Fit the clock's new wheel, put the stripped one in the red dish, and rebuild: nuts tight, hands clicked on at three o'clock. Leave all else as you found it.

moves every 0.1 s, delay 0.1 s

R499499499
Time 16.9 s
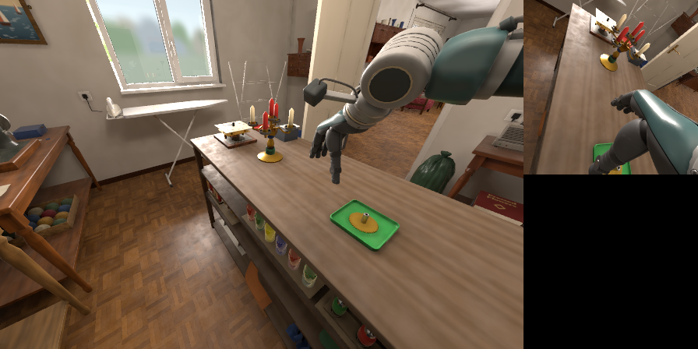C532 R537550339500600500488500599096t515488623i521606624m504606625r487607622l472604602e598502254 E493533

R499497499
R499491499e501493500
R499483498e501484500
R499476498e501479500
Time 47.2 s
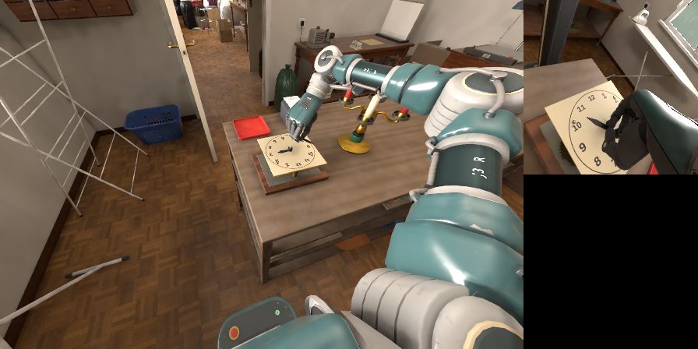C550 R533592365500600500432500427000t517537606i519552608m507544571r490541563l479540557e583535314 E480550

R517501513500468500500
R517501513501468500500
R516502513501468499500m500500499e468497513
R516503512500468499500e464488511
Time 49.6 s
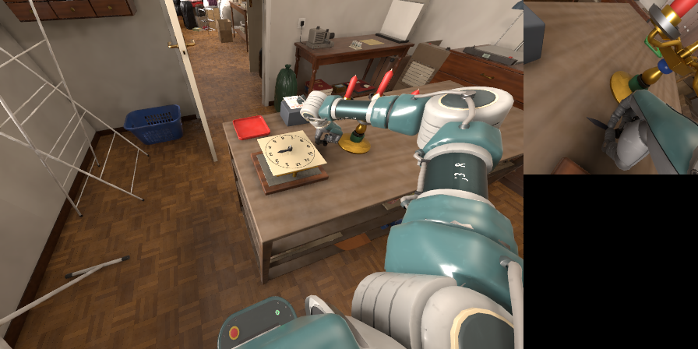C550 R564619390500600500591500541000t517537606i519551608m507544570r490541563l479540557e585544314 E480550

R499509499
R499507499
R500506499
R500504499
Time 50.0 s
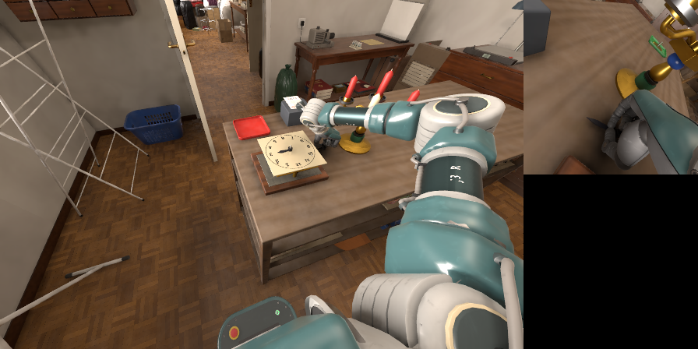C550 R564624390500600500591499542000t517537606i519551608m507544570r490541563l479540557e585546314 E480550

Rt502503499i501497498
Rt500501499i500499499
Rt500499500i500501500
Rt500498500
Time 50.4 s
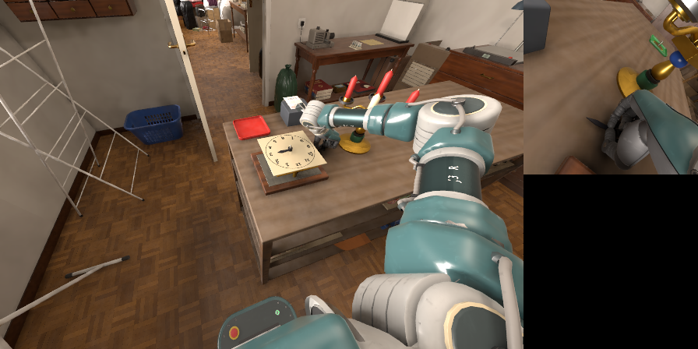C550 R564625390500600501591499542000t517537606i519552608m507544570r490541563l479540557e585547314 E480550

Rt500498500i499503500
Rt500497500
Rt500494500i499509501m500500501
Rt500489501i498517501m500500502r500500502l500500501
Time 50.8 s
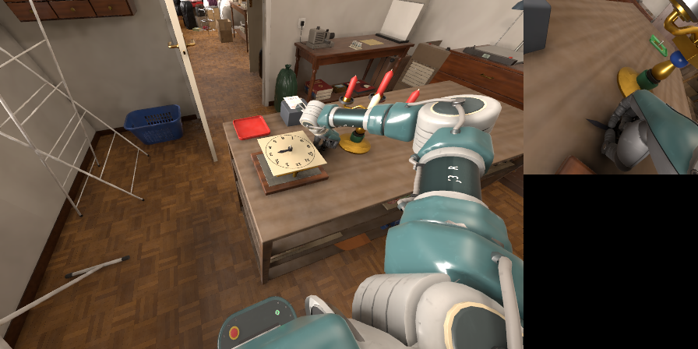C550 R564625390500600501591499542000t517535606i519553607m507544570r490541563l479540557e585547314 E480550

Rt500490502i498519500l500500502
Rt500496500i498516499m500500502r500500502
Ri499510499m500500502
Rt500502499i500501499l500499501
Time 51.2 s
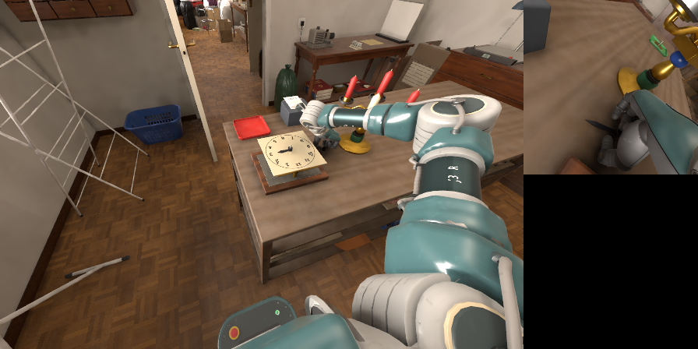C550 R564625390500600501591499542018t517525607i517572607m507544572r490541565l479540559e585547314 E480550

R499499498t500509497i501488498m500500499r500500499l500500499
Rt501516494i503481494m500500497r500500497l500500497
Rt502517493i503482493l501500497
Rt502511496i502489496m500500497r500500497l501501498
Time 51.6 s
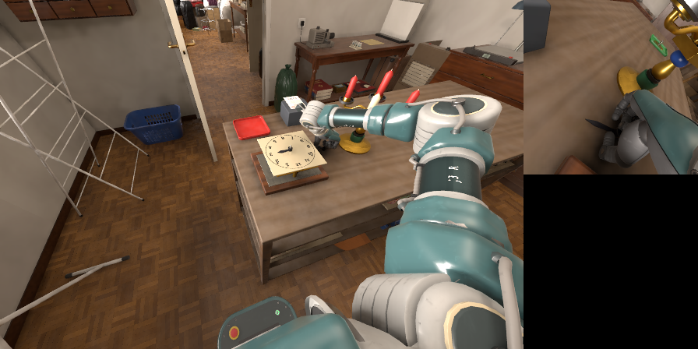C550 R564625390500600500591499542006t517533604i518564604m507544572r490541564l478540558e585547314 E480550

Rt499486505i498509505m499500502r500500502l500499502
Ri497512507r500500502l500499504
Rm500500502l500499503
Ri499504502m500500502r500500502
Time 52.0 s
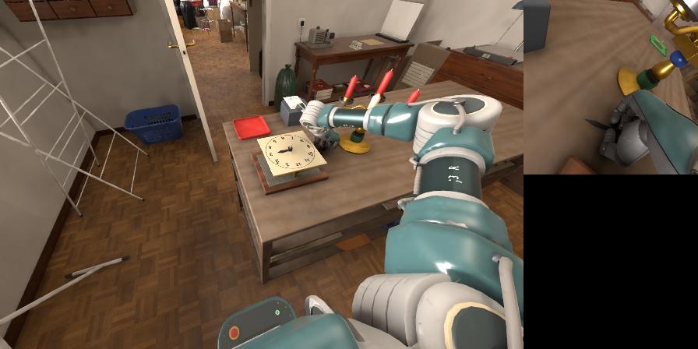C550 R564625390500600501591499542011t517528606i518566607m506543572r490541564l479539559e585547314 E480550

hold
R499497499
R498486498500504500500
R495473495500509500500
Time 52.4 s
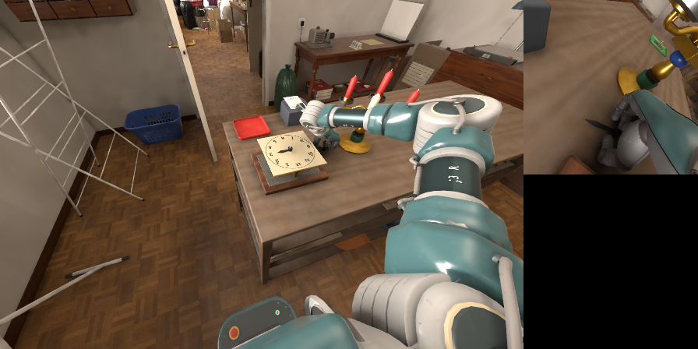C550 R564625390500600501591499542015t517526606i517568608m506543574r490541566l479539559e585546314 E480550

R490466492500517500500
R486466489500525500500
R484467488500529500500
R483468487499530500500
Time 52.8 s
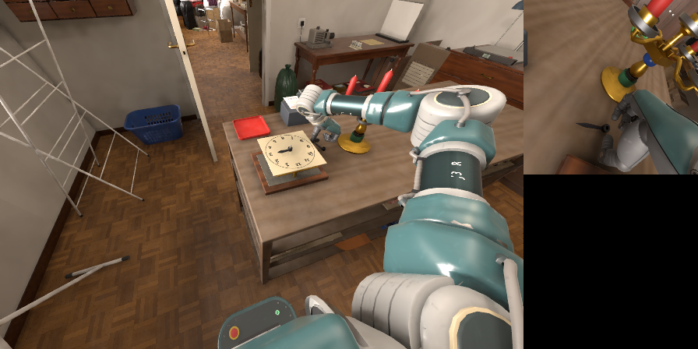C550 R561613387500600501598500519015t517526606i517568608m506543574r490541566l479539559e582542316 E480550

R481471485499531500500
R478475483500531500500e477490510
R475480481500530500500e476486509
R473484479499530500500e476484507
